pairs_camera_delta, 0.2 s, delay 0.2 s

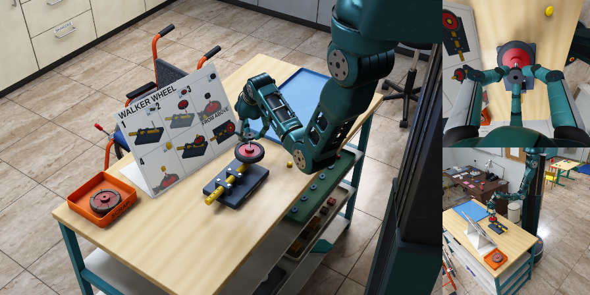R 92 -40 1660, 2 75 66, 32 62 -72, 26, tips 0 -21 152, 18 10 151, -19 11 151. Base. Camera 1201, -2 -76 -64

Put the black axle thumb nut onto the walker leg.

position x=+1 y=+10 z=+8 rotation rx=+1.4 ry=-0.7 rz=+0.8 grip=-15 thumb thumb_x=+0 thumb_y=+26 thumb_z=-15 index index_x=-28 index_y=-18 index_z=-20 middle middle_x=+28 middle_y=-18 middle_z=-19 | base forward=+0 left=+0 turn_left=+0.0
